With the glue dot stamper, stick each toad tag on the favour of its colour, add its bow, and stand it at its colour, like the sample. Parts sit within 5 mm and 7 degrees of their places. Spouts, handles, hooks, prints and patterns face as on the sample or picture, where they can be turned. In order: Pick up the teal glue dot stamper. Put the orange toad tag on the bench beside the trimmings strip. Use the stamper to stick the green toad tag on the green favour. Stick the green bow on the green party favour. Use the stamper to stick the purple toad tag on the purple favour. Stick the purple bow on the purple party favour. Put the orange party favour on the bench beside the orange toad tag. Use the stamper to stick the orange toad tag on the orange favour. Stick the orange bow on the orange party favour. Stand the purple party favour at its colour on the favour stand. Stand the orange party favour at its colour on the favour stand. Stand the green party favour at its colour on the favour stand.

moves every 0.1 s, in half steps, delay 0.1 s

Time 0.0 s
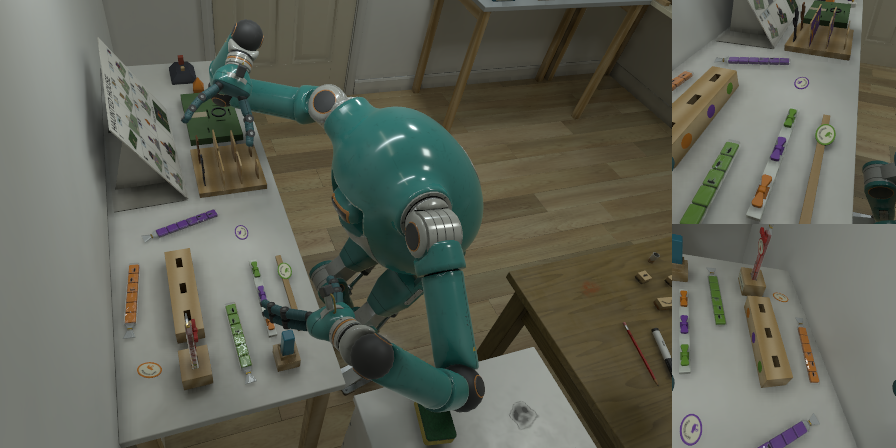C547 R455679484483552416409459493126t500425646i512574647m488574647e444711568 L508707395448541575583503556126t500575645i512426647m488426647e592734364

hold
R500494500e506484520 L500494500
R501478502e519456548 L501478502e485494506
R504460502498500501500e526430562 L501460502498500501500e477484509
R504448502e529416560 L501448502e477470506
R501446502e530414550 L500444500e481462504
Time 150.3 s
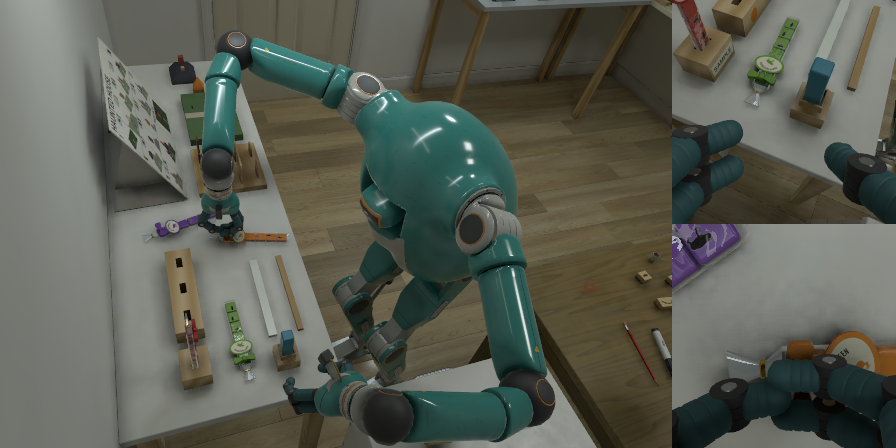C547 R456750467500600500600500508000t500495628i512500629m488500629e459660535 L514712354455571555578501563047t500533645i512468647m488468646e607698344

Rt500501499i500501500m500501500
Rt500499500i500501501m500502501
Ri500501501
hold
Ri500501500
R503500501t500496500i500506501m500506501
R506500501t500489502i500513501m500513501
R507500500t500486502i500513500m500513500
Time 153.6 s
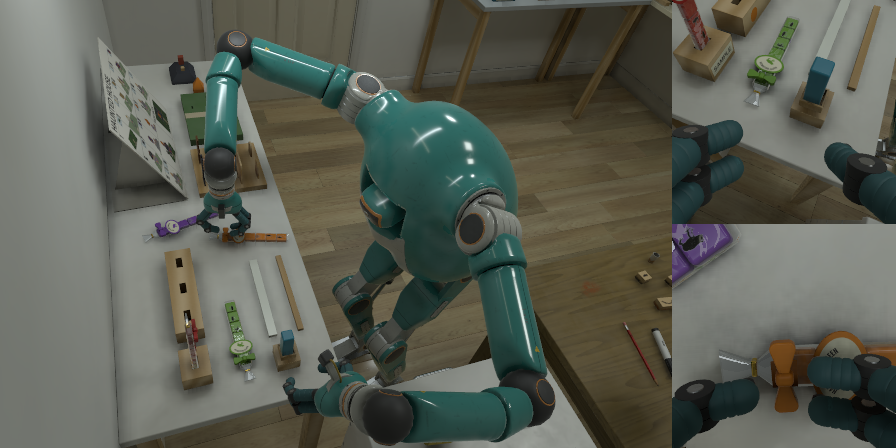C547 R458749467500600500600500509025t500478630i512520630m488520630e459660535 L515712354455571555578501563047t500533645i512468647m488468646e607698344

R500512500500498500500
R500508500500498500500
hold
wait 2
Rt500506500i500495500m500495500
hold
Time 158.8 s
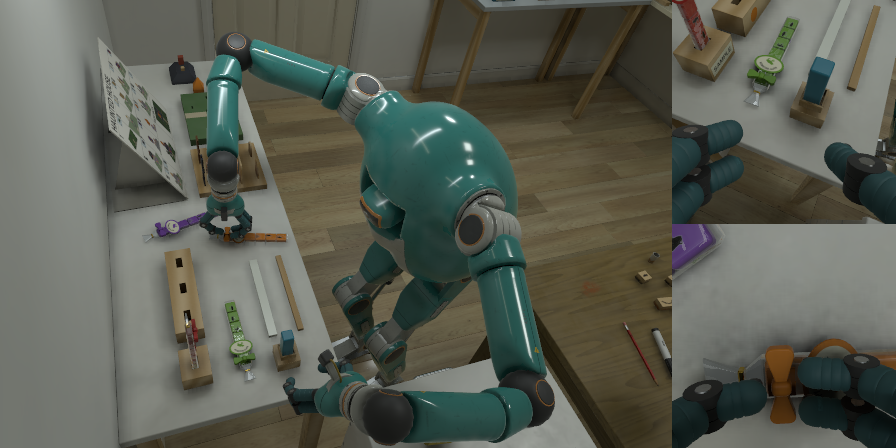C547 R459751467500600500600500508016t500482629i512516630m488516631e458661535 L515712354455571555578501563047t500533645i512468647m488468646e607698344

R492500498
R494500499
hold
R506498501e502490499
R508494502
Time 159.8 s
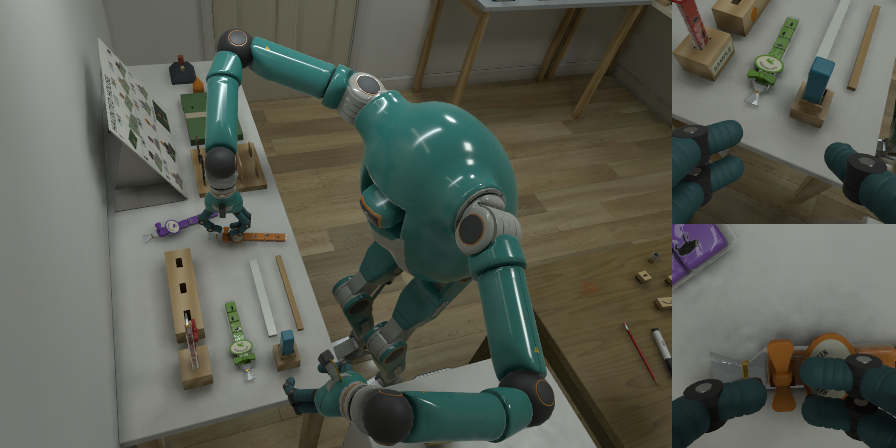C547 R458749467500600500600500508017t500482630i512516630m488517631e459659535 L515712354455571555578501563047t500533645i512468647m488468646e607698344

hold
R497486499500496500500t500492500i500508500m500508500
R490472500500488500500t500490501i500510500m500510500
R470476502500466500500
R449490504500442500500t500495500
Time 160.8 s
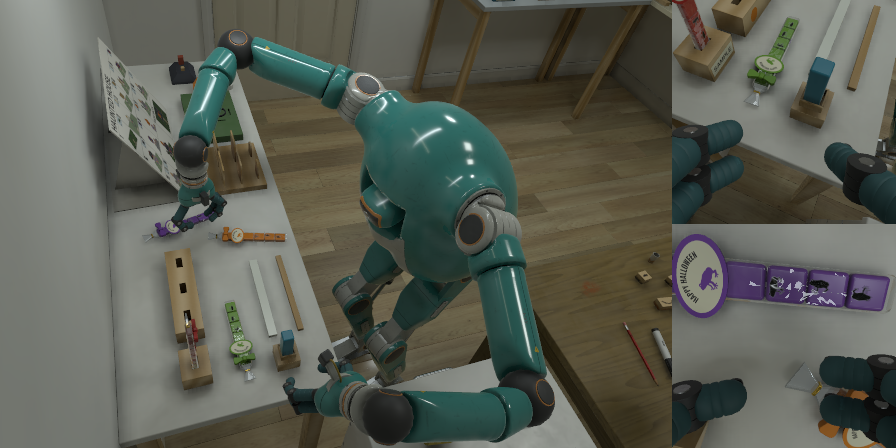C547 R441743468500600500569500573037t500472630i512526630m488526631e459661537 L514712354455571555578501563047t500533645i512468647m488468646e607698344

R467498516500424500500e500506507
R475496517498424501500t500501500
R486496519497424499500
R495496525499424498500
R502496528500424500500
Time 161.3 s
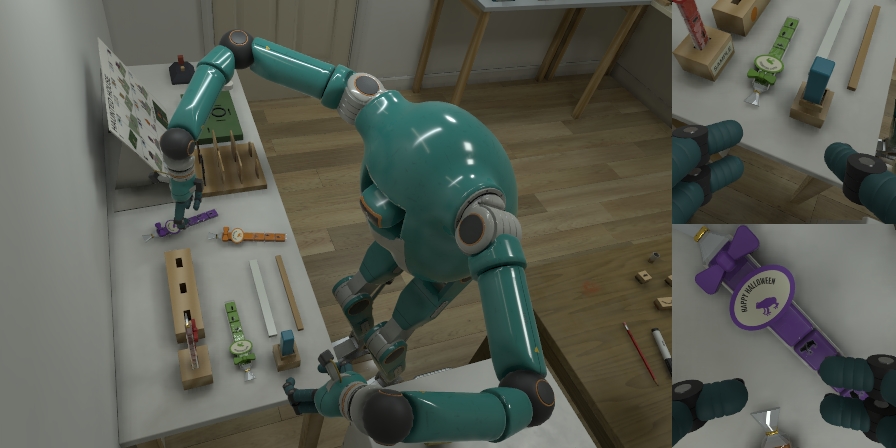C547 R434743473501600499505501600037t500472630i512526630m488526631e459662540 L514712354455571555578501563047t500533645i512468647m488468646e607698344

R507496527500426500500
R507496524500432500500e507494524
R505498518500448500500e506490515
R504498512500466500500e504496512
R502500506500482500500
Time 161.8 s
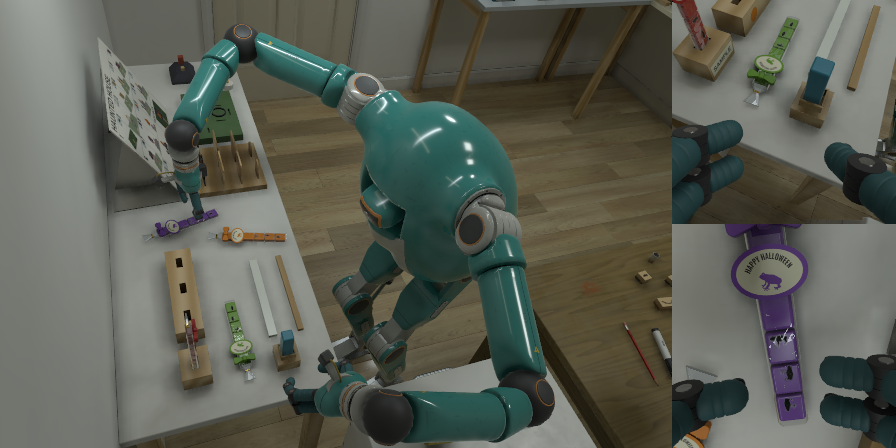C547 R435742479500600500449500586036t500473630i512526630m488526631e461661546 L515712354455571555578501563047t500533645i512468647m488468646e607698344

hold
hold
hold
R499514498
R501530497
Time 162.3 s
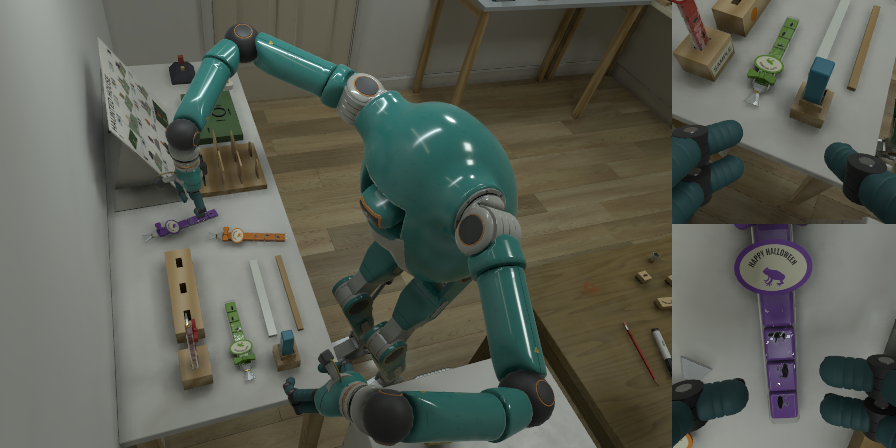C547 R435742480500600500444500583036t500473630i512526630m488526631e461662547 L515712354455571555578501563047t500533645i512468647m488468646e607698344

R499544496
R498550494500498500500
R501546497
R499534498
R500522500
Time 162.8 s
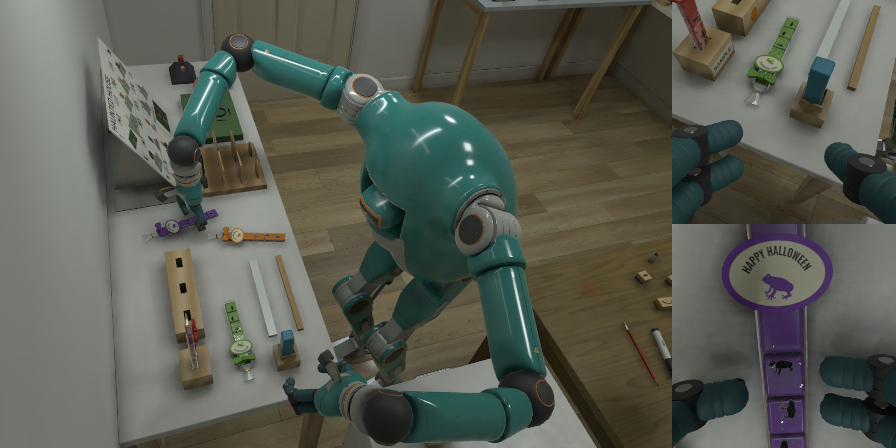C547 R435753479500600500444500583036t500473630i512526630m488526631e459667544 L514712354455571555578500563047t500533645i512468647m488468646e607698344

R500516500
R500510500
hold
Rt500499500
Ri500500501
Rt500503501i500497501m500496501
R500504500t500505501i500496501
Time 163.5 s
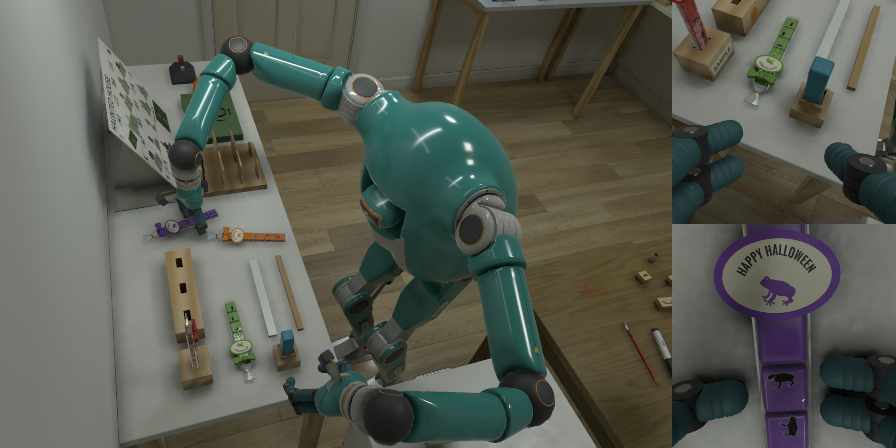C547 R435756479500600500444500583036t500473629i512526630m488526630e459668543 L515712354455571555578501563047t500533645i512468647m488468646e607698344

R500502500i500496501m500495501
R501502502i500495500m500495500
Rt500502500i500495500m500495500
Rt500502500i500495500m500495500
Rt500503500i500495500m500495500
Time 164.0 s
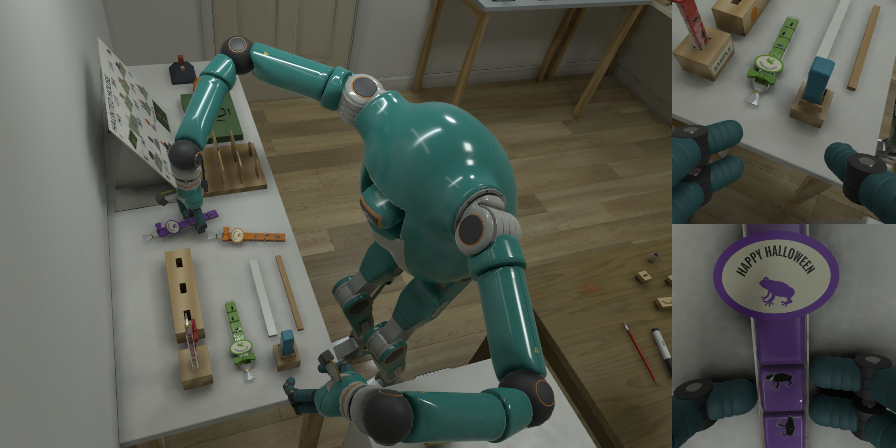C547 R435756479500600500444500583025t500478629i512520630m488520631e459668543 L515712354455571555578500563047t500533645i512468647m488468646e607698344

Rt500498500i500500501m500499500
Rt500501499i500499499m500499499
Rt500504497i500497498m500497498
R501500502t500506497i500496498m500496498
R500490500
R499478498498500501500t500506498i500495498m500495498
R502464489496500508500
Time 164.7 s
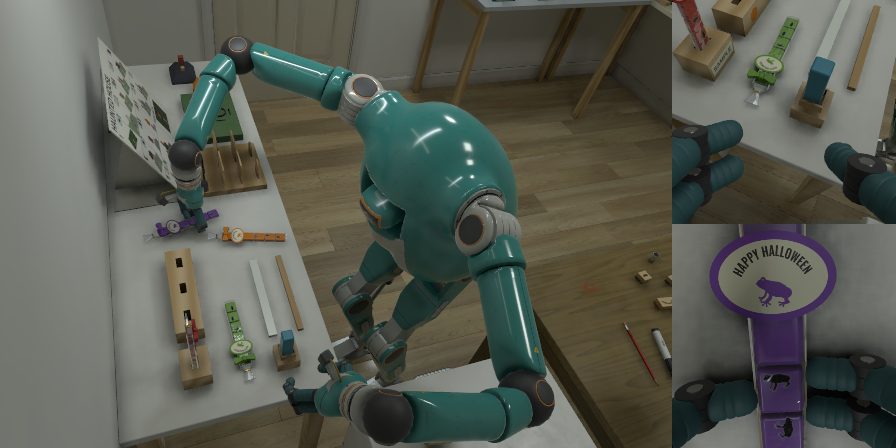C547 R435755479500600500444500583022t500479628i512518630m488518630e459668544 L514712354455571555578501563047t500533645i512468647m488468646e607698344

R506456477491502516500
R506458459486504529500t500506498m500494498e506472501
R510466447482506537500
R513470438478506542500
R513472438478506542500
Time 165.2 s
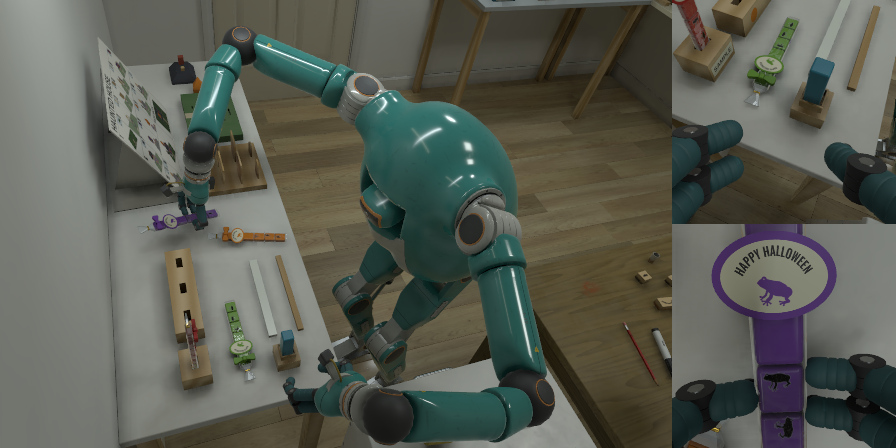C547 R436745471480598491446497584021t500479629i512518630m488517630e460662545 L515712354455571555578501563047t500533645i512468647m488468646e607698344

R511470439477508545500
R510468437477508545500
R510470437476506543500
R510470437476506543500
R510472437477506545500e489520428
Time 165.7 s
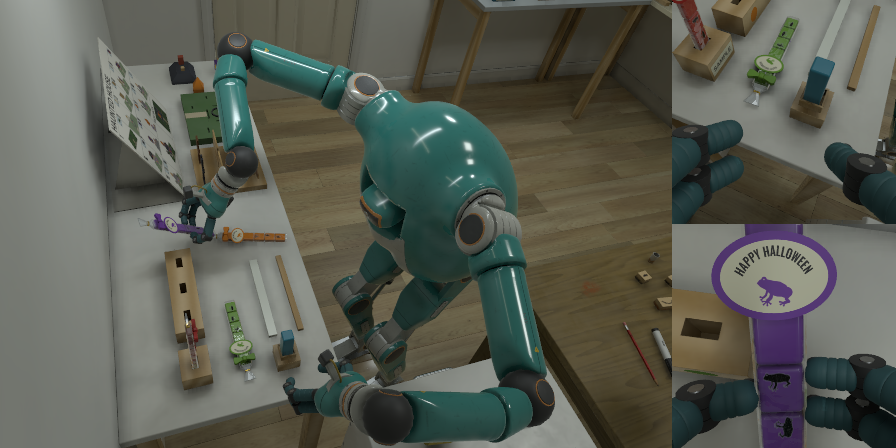C547 R439737453443579475453494588021t500479629i512518630m488517630e458664536 L515712354455571555578501563047t500533645i512468647m488468646e607698344

R509470435477506545500
R509470435478506542500
R508472438478508542500
R510474440478508542500e511514400
R511476442480506541500e530470375
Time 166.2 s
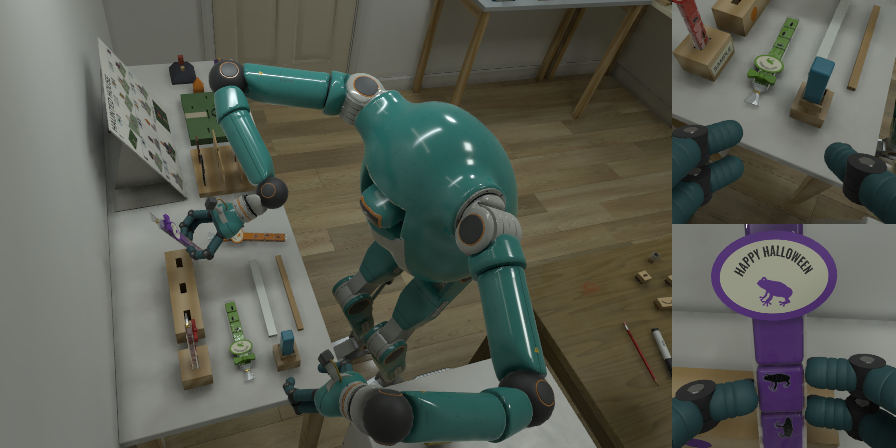C547 R441728436417544467461496592021t500479629i512518630m488517630e456671515 L514712354455571555578501563047t500533645i512468647m488468646e607698344

R508474441480506541500e544452367
R505474443481506540500e553472376
R503478454486506532500e546492408
R503486469489504522500e532500441
R501492484494502512500e517502471
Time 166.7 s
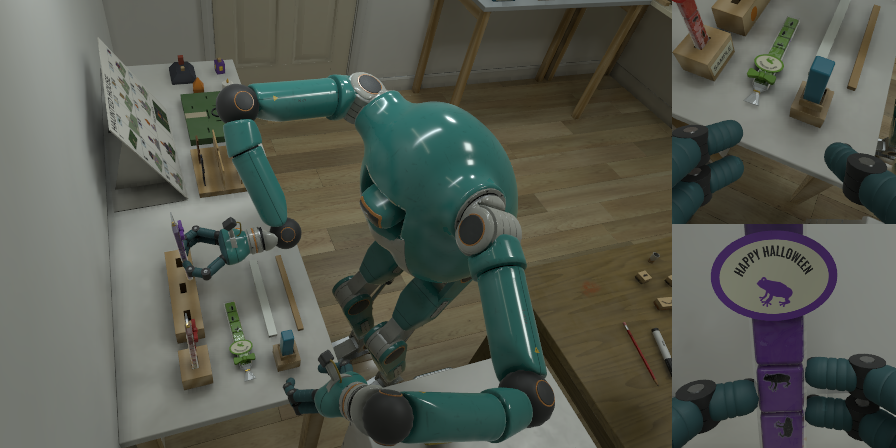C547 R442721421406506467467499594021t500479629i512518630m488517630e467665484 L515712354455571555578500563047t500533645i512468647m488468646e607698344

Re506500491
R500500500
hold
hold
hold
R494516499e504500492
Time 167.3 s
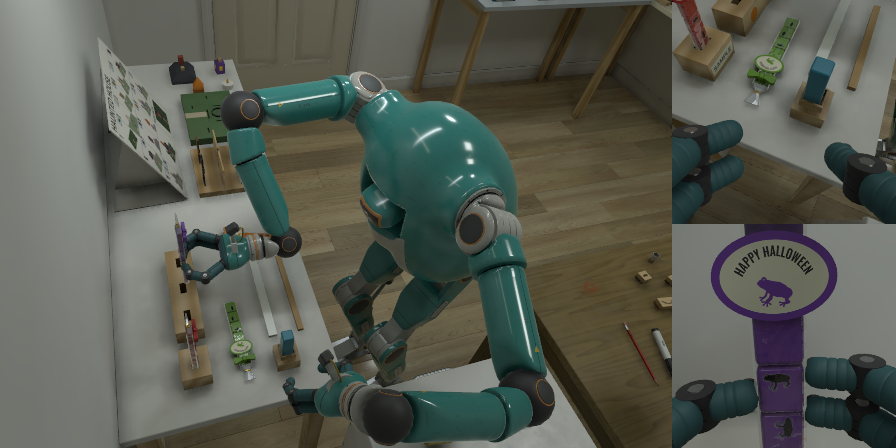C547 R443720419405500468468500595021t500479629i512518630m488517630e469665481 L514712354455571555578501563047t500533645i512468647m488468646e607698344

R487532499502500499500e512504479
R486538497e516506474
R489534498e516506477
R494526499e512512482
R497520499502500499500
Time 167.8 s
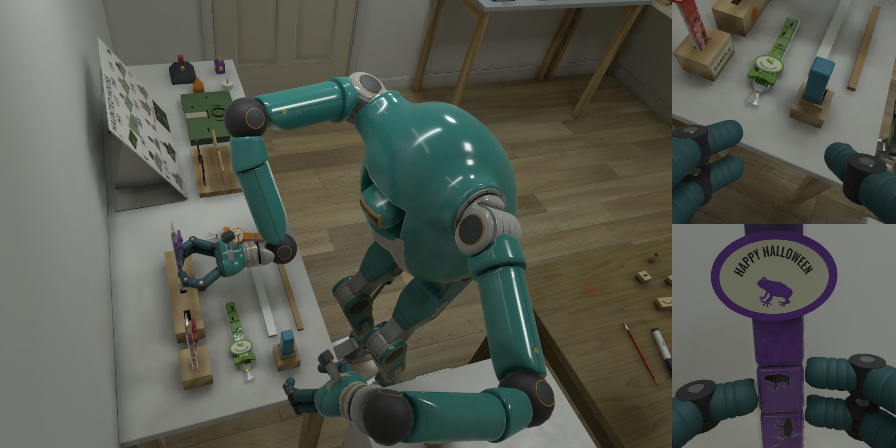C547 R440727419405501468468500595021t500479629i512518630m488517630e472666476 L514712354455571555578501563047t500533645i512468647m488468646e607698344

hold
R500502500
hold
hold
R500512500
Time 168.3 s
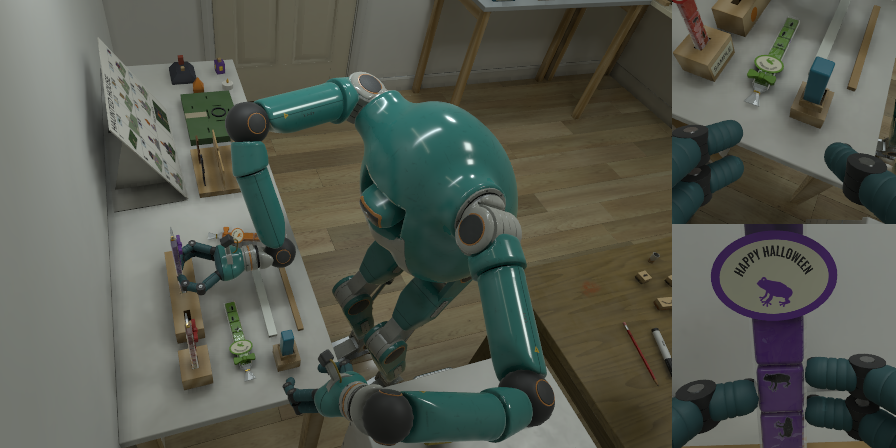C547 R440729419405501468468499595021t500479629i512518630m488517630e473668475 L515712354455571555578501563047t500533645i512468647m488468646e607698344

R500524500
R500530500
R500526500
R501522502e508514490
R500516500e509506489
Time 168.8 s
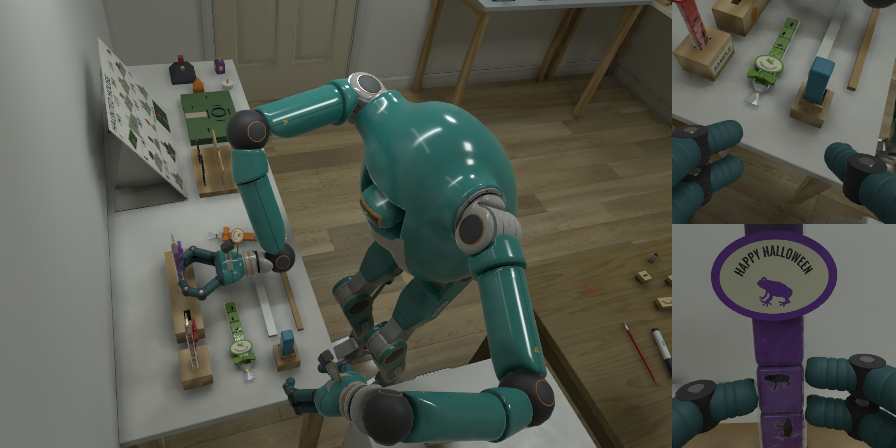C547 R440735419405501468468499595021t500479629i512518630m488517630e473673474 L514712354455571555578500563047t500533645i512468647m488468646e607698344

R500508500e506502491
hold
hold
hold
Rt500504499i500496499m500496499
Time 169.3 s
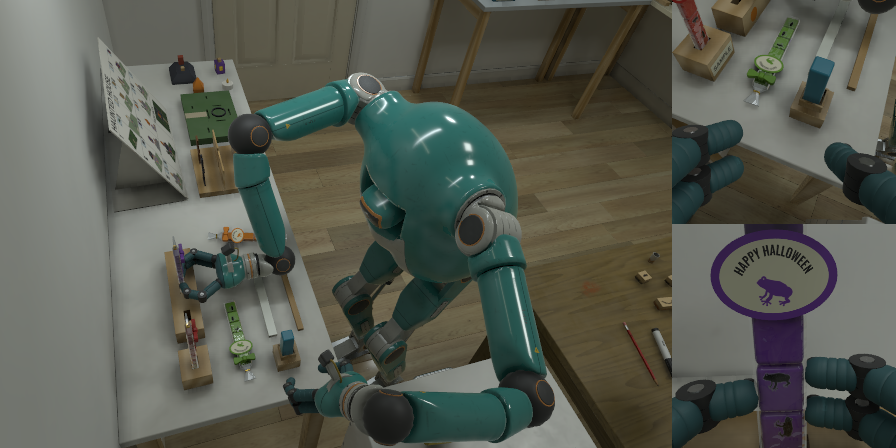C547 R440737419405501468468499595021t500479629i512518630m488517630e474673472 L515712354455571555577501563047t500533645i512468647m488468646e607698344

R500502500t500501500i500499500m500499500
Rt500499500i500501500m500501500
Rt500498500i500502500m500502500
Rt500497500i500504500m500503500
Rt500496500i500505500m500504500
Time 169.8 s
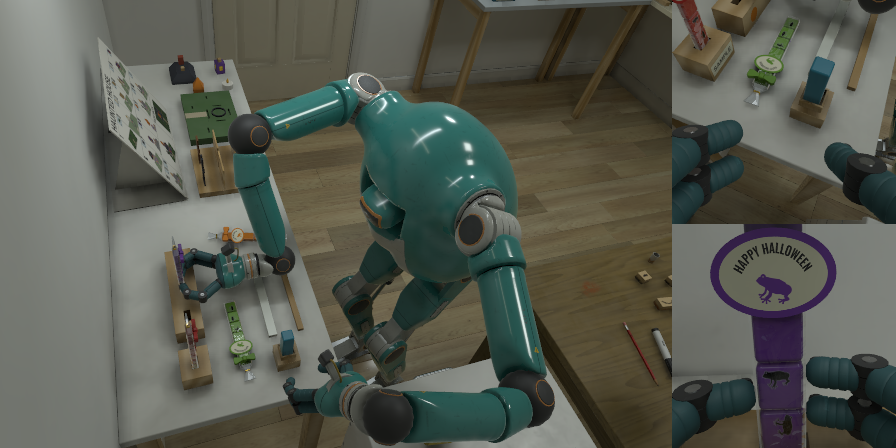C547 R440737419405501468468499595025t500477629i512519630m488519631e474673472 L515712354455571555578501563047t500533645i512468647m488468646e607698344

Rt500492501i500509500m500510500
Rt500494501
Rt500496500
Rt500499499
R503500501
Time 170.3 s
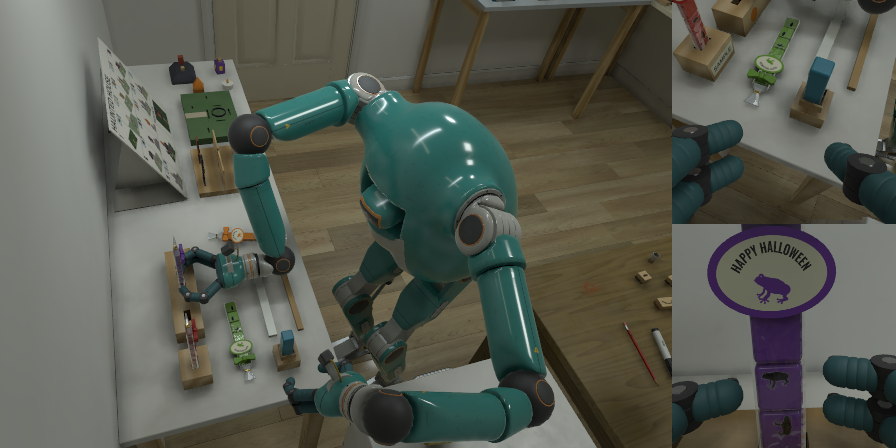C547 R440737419405501468468499595041t500470630i512528630m488528631e474673472 L514712354455571555578501563047t500533645i512468647m488468646e607698344

R515498504
R531498510e514492485
R549498517e528482471
R560498524502502496500e535476466
R558502538505504479500e513464491
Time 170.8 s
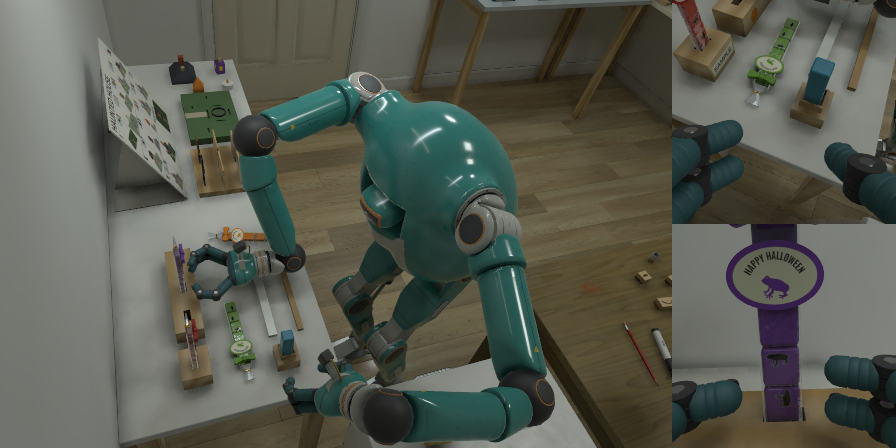C547 R448737422405502468468499595042t500469629i512529630m488529631e477671469 L514712354455571555578501563047t500533645i512468647m488468646e607698344

R549500549507506461500
R538502554509508453500
R531500552510508452500
R530502550510508452500
R529502548509508450500
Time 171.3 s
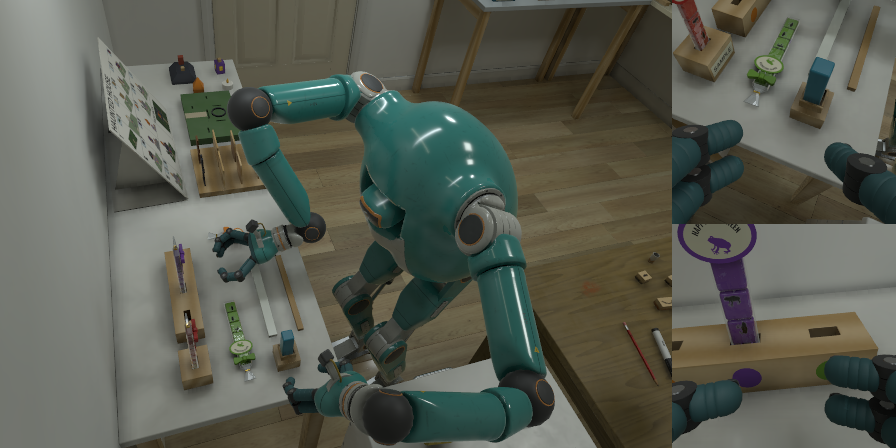C547 R460738435411538474473503596042t500469629i512529630m488529631e474659476 L514712354455571555578501563047t500533645i512468647m488468646e607698344

R527502549509506450500e461462588
R527502549510506452500
R528504551512506450500
R527504549511508449500
R525502551509508450500
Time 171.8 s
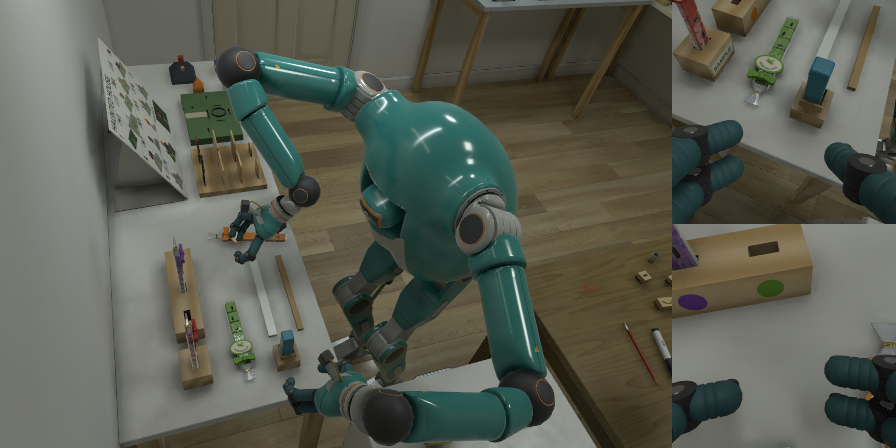C547 R468740448437576484481504598042t500469629i512529630m488529631e465649498 L515712354455571555578501563047t500533645i512468647m488468646e607698344

R525504551510506452500
R527504549510506452500
R526504548511508449500e497492577
R525506546510508452500e497500573
R524504545508506455500e498510564
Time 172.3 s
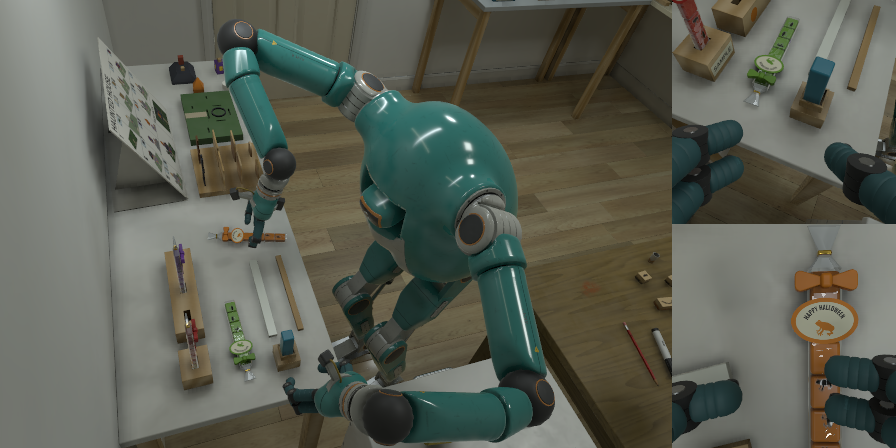C547 R476741462477597495489503599042t500470629i512529630m488529631e462646521 L514712354455571555577500563047t500533645i512468647m488468646e607698344

R519504535507504464500
R513504523505502475500
R507502510504502488500
R501500504
hold
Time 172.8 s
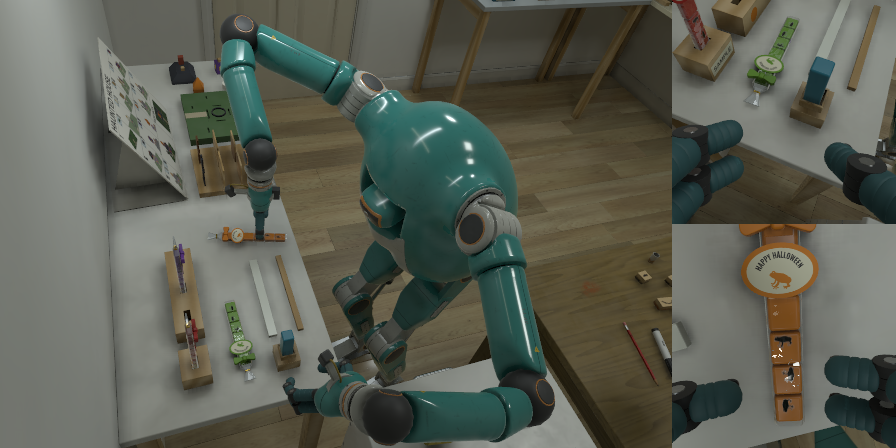C547 R480742468500600500493500600042t500470629i512529630m488529631e462649532 L514712354455571555577501563047t500533645i512468647m488468646e607698344

hold
R500514500
R500530500
R500544500
R502550499500498500500
R502544499
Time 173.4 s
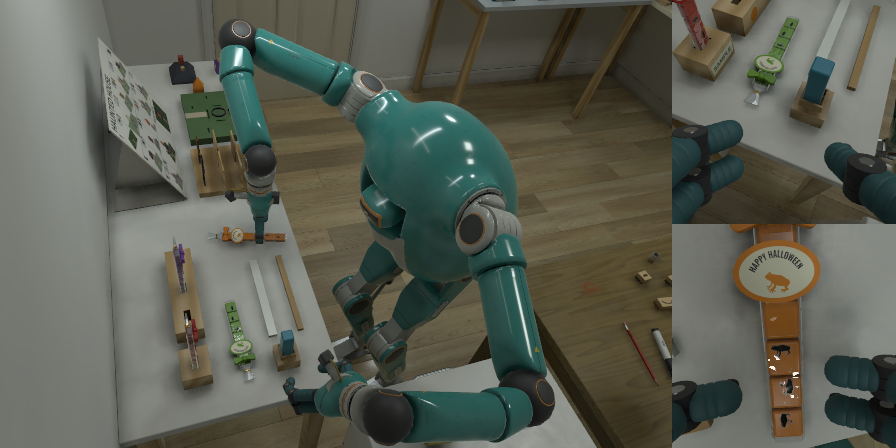C547 R480746469500600500493500600042t500470629i512529630m488529631e460652531 L515712354455571555578501563047t500533645i512468647m488468646e607698344

R500534500
R500524500
R500518500e497506492
Re500500493
R500504500
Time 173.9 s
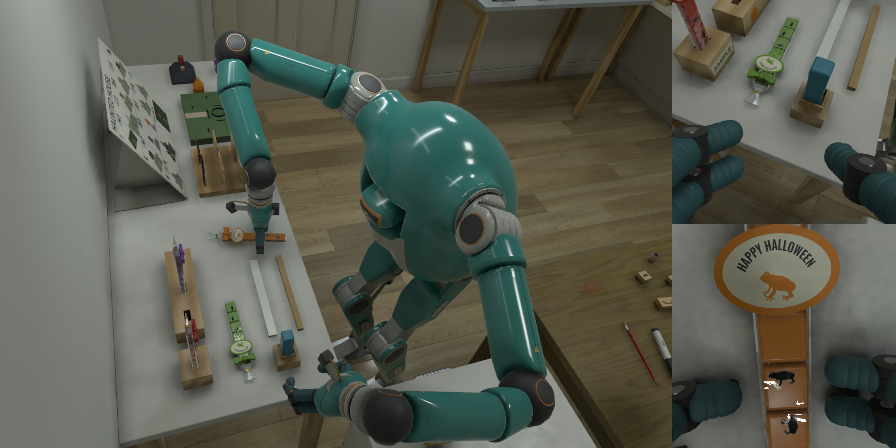C547 R480756469500600500492500600042t500470629i512529630m488529630e459656527 L514712354455571555578501563047t500533645i512468647m488468646e607698344

hold
Rt500500501
Rt500506501i500496501m500496501
hold
R498502501i500495500m500495500
Ri500495500m500495500
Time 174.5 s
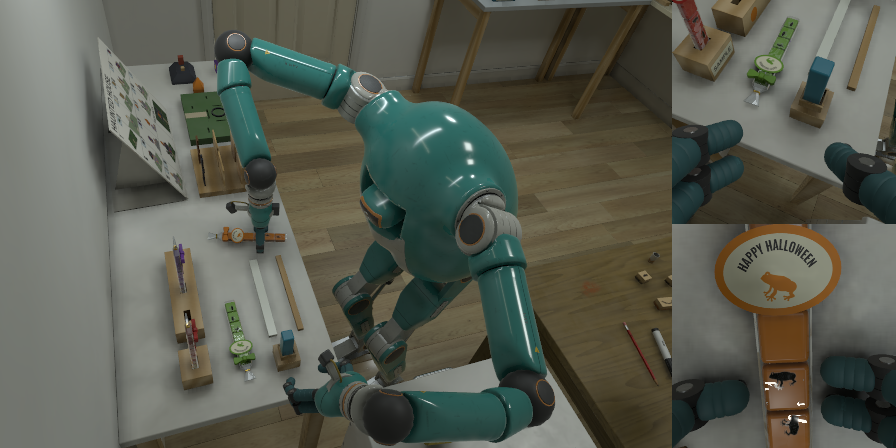C547 R480756468500600500492500600035t500474629i512526630m488526630e459656527 L515712354455571555578501563047t500533645i512468647m488468646e607698344

Rt500502500i500495500m500495500
Ri500495500m500495500
R501502502t500502500i500495500m500495500
Rt500503500i500495500m500495500
Rt500503500i500495500m500495500
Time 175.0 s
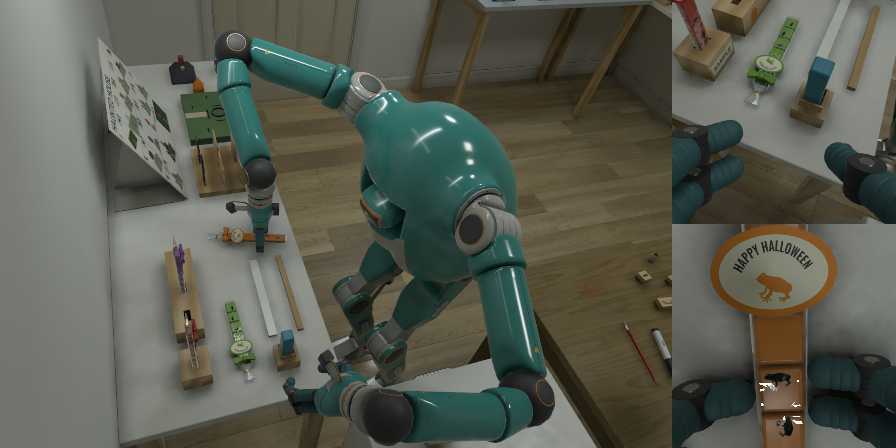C547 R480756469500600500492500600025t500477629i512519630m488519630e459656527 L515712354455571555578501563047t500533645i512468647m488468646e607698344

Rt500499500i500501500m500495500
R500500500t500501500i500499500m500499500
R500492500t500503499i500498499m500498499
R499480498t500506498i500495498m500497498
R495464489498500508500t500507497
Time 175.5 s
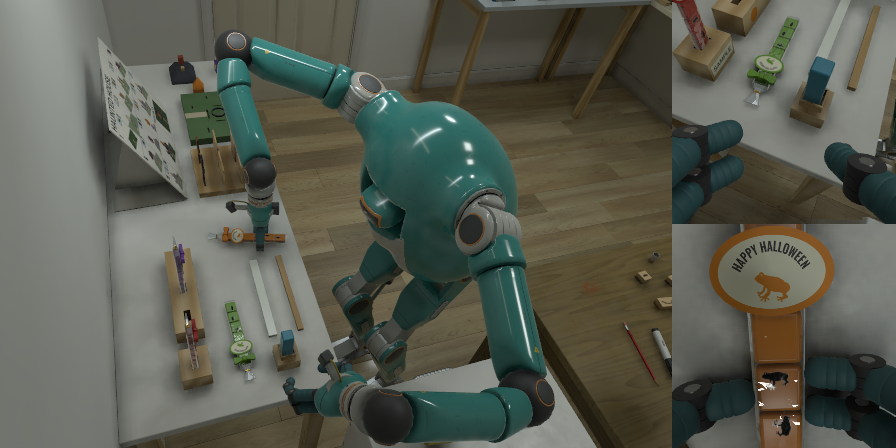C547 R480755469500600500492500600023t500477629i512518630m488517631e459656528 L514712354455571555578500563047t500533645i512468647m488468646e607698344

R490452475497498517500t500507497i500494498m500495498
R483450454494496531500
R474454438492494542500m500494498e515460434
R473456429490494548500
R470456428490494548500
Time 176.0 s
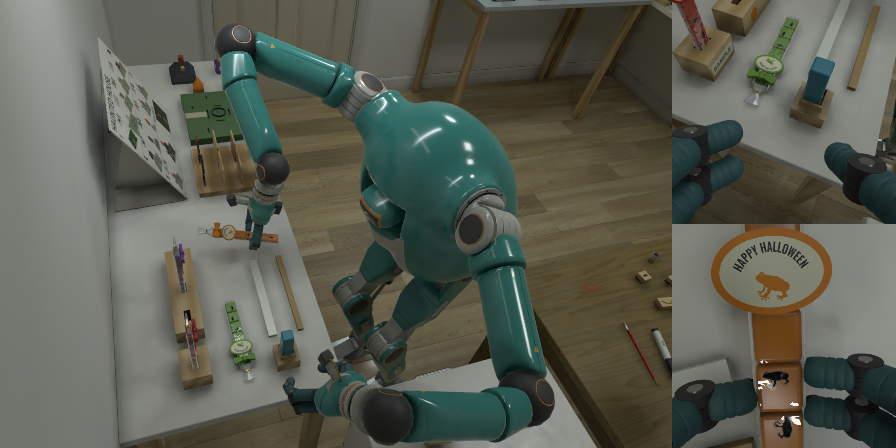C547 R475743458475597495488502599021t500478629i512517631m488517630e461648520 L514712354455571555578500563047t500533645i512468647m488468646e607698344

R471458430490494548500
R470460428490494548500
R470464428490494548500
R470468428490494548500e532496417
R471472430491492547500e536498419
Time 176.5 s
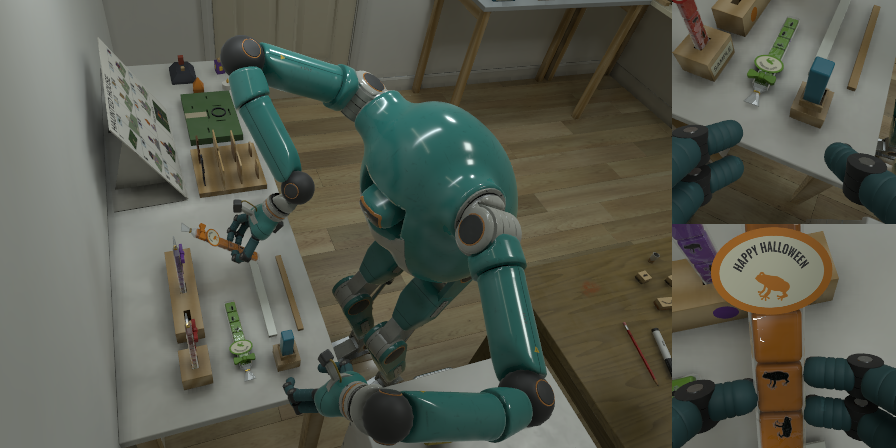C547 R466732438436576484481505598021t500478629i512517631m488517630e467643499 L514712354455571555578501563047t500533645i512468647m488468646e607698344

R469474431491492547500e537510421
R468478430489494547500e537520423
R470482428489494547500
R469486431490494548500
R469484431490494548500
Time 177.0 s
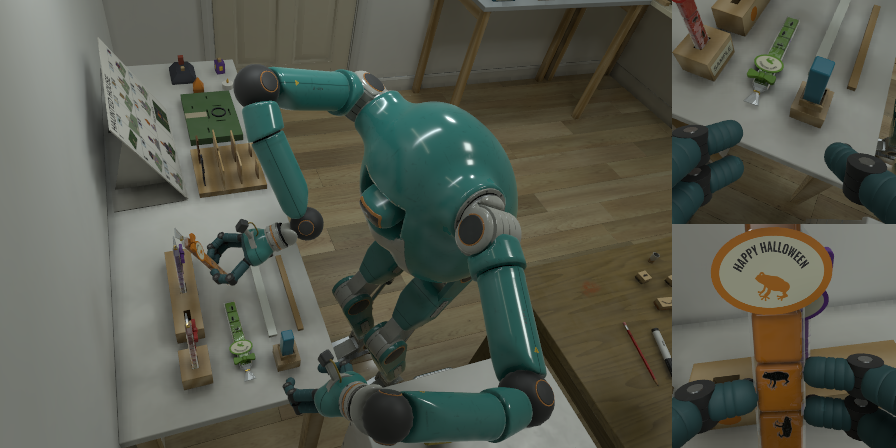C547 R457725419412540475474504596021t500478629i512517631m488517630e477647478 L514712354455571555578500563047t500533645i512468647m488468646e607698344

R471488433490494546500
R471488437492494542500
R479490452494494533500
R486494469496496522500
R494498485498498511500
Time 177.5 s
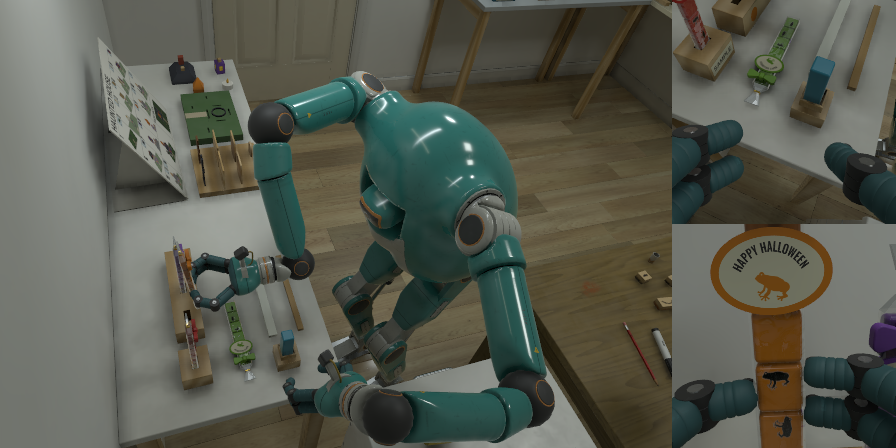C547 R450720403405503469469500595021t500478629i512517631m488517630e486658463 L514712354455571555578501563047t500533645i512468647m488468646e607698344

hold
R500500500
hold
R497502499
R492514498498500501500
R484530499499500503500
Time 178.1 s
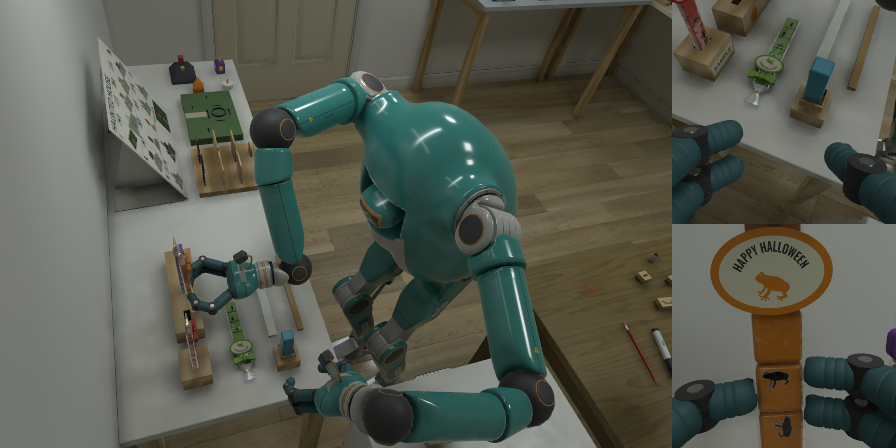C547 R449720401405500468468500595021t500478629i512517631m488517630e487660462 L515712354455571555578501563047t500533645i512468647m488468646e607698344

R483536497
R486534497499500503500
R493526497
R497520499
hold
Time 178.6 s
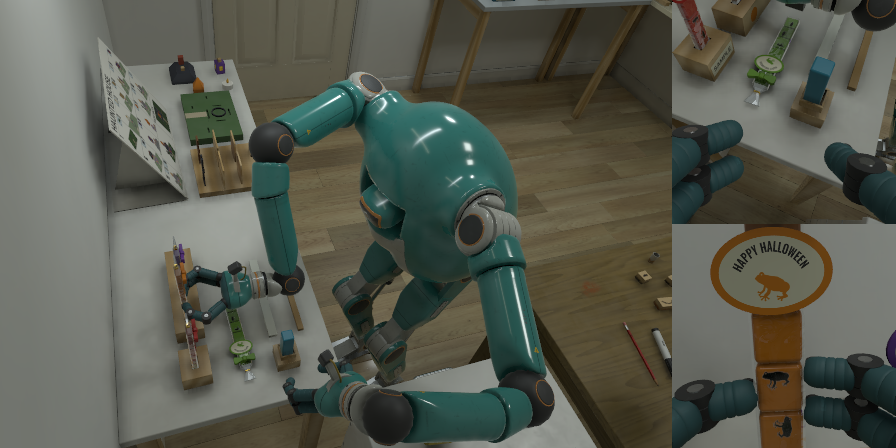C547 R446729401405498468468499595021t500478629i512517631m488517630e487669460 L514712354455571555578500563047t500533645i512468647m488468646e607698344

hold
hold
hold
R500512500
R500524500
R500530500
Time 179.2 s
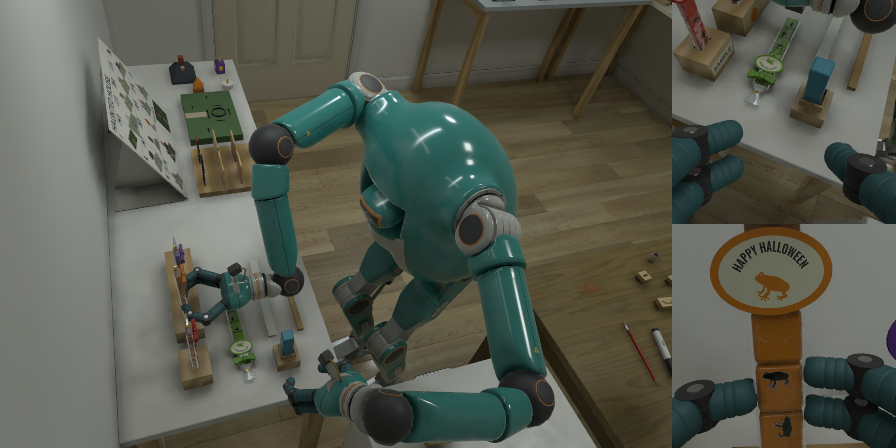C547 R446730401405498468468499595021t500478629i512517631m488517630e487670460 L515712354455571555578501563047t500533645i512468647m488468646e607698344

R503528501
R502522499
R500516500
hold
R500504500
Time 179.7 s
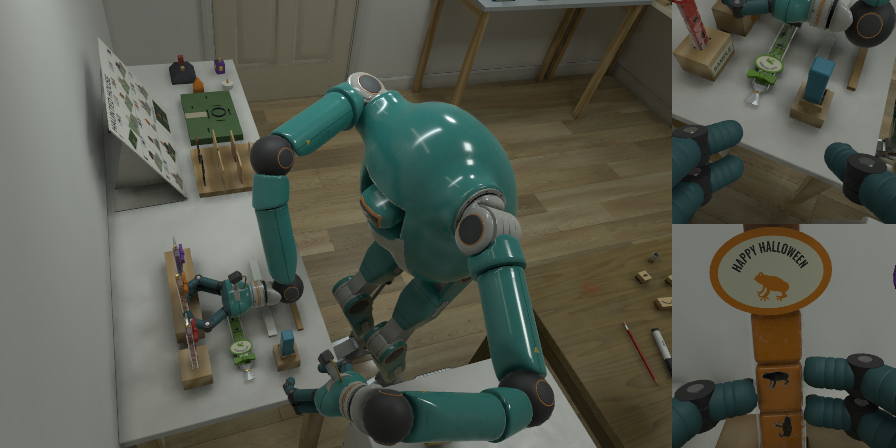C547 R446737401405498468468499595021t500478629i512517631m488517630e487676459 L514712354455571555578501563047t500533645i512468647m488468646e607698344

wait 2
R500502500t500503499i500497499m500497499
R500500500t500499500i500499500m500499500
Rt500498500i500501500m500501500
Rt500497500i500503500m500503500
Rt500497500i500504500m500504500
Rt500493500i500510500m500510500
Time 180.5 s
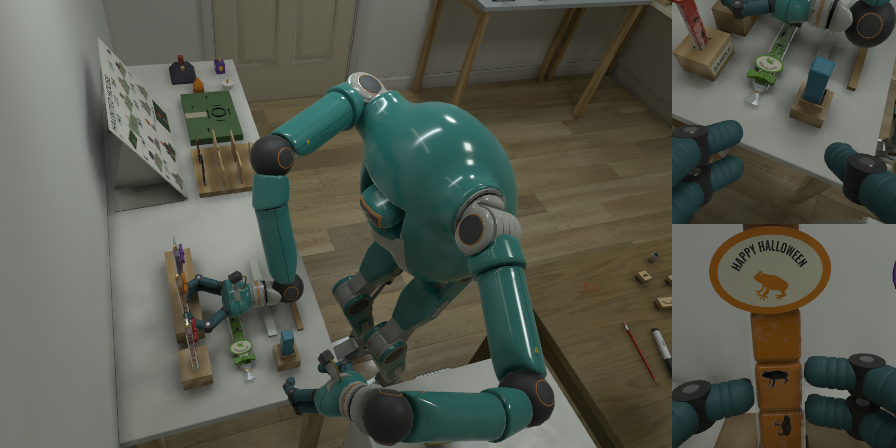C547 R446737401405498468468499595025t500476629i512518631m488518631e487676459 L515712354455571555578500563047t500533645i512468647m488468646e607698344

Ri500510500m500510500
R503500501i500507500
R516500506t500499500
R530500511
R547500516
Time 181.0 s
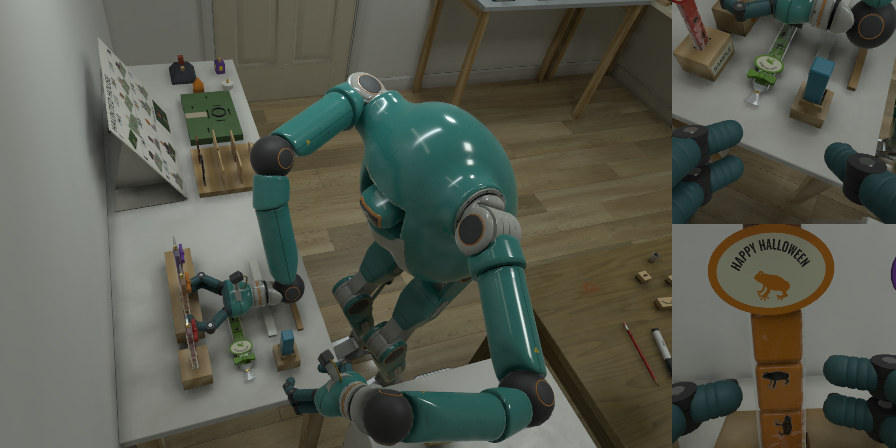C547 R447737401405498468468499595042t500469629i512528631m488529631e488676459 L514712354455571555578501563047t500533645i512468647m488468646e607698344

R559500518503498498500e516488489
R552502515517488493500e509464496
R534502511530478487500
R519502506536474482500
R514502503538472481500
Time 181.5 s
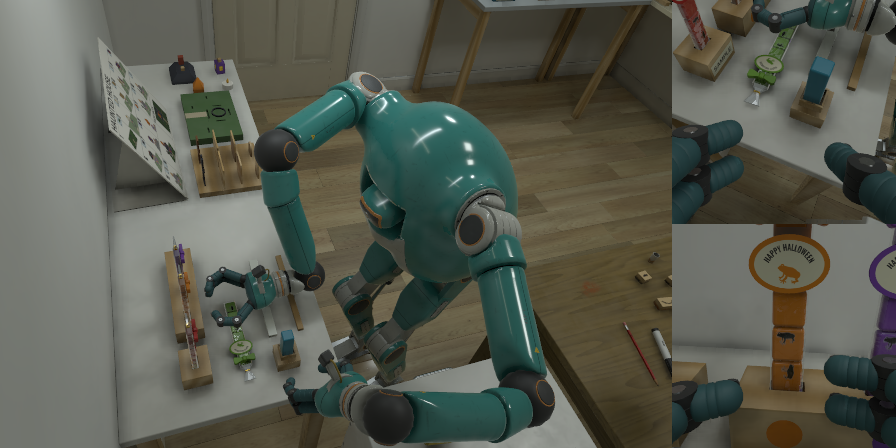C547 R460737405409507460460490591042t500470629i512529631m488529631e489669458 L515712354455571555578501563047t500533645i512468647m488468646e607698344

R512502499538472481500
R512502499536472482500
R510500500535472481500
R510500500537472479500
R509502499538472481500e480448545
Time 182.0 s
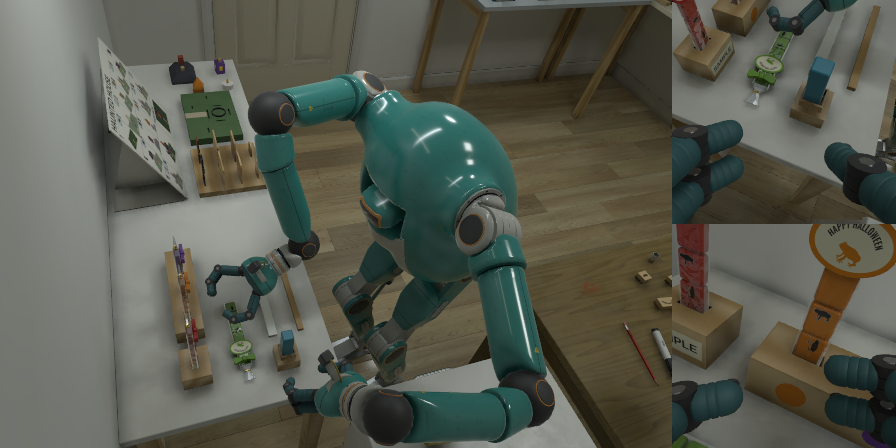C547 R464739405425538446435471570042t500470629i512529631m488529631e486651466 L515712354455571555578501563047t500533645i512468647m488468646e607698344

R512504499538472481500e469468550
R510502498537472479500e466478553
R509502499538472481500e473478548
R510502498536470482500e485480535
R511502495536470482500e496482519
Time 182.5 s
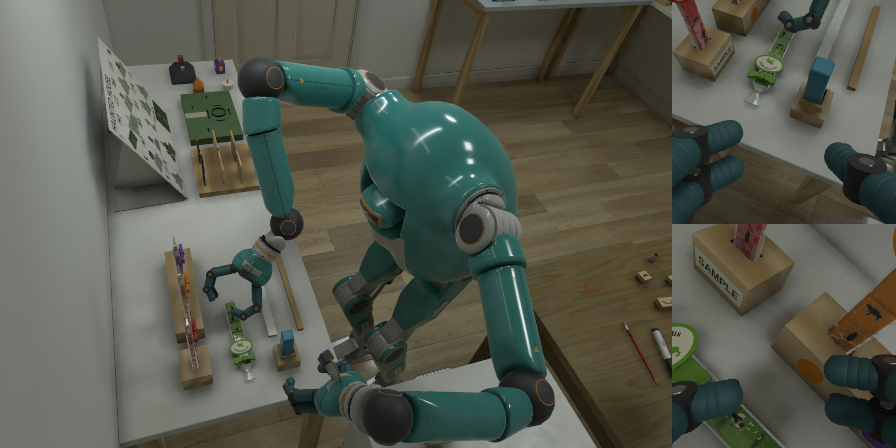C547 R467740405448568448415465539042t500470629i512529631m488529631e479642479 L514712354455571555577500563047t500533645i512468647m488468646e607698344

R509502496536472482500e504482509
R509502496534474482500
R509502496532476483500e504500495
R511502495531474486500e482526503
R510506498535474483500e472544505
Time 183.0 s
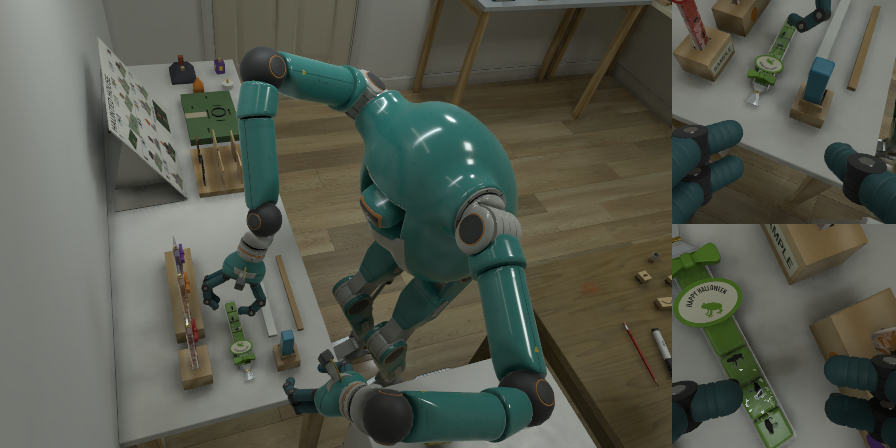C547 R470740403472588463404473506042t500470629i512529631m488529631e480639480 L515712354455571555578501563047t500533645i512468647m488468646e607698344

R510504498536472482500
R512504496536470482500
R514504495536470482500
R512504496530476484500
R509502496521482488500
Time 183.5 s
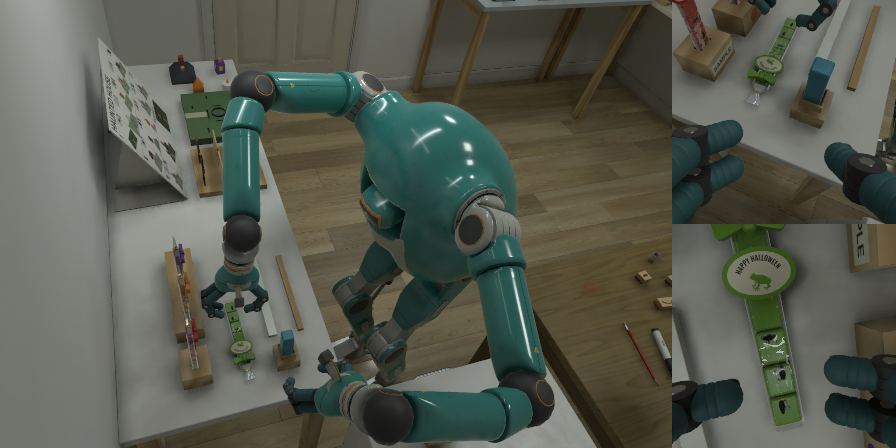C547 R473742403494599489404491475042t500470629i512529631m488529631e475652477 L515712354455571555578501563047t500533645i512468647m488468646e607698344

R506502498514488493500
hold
R500500500
hold
hold
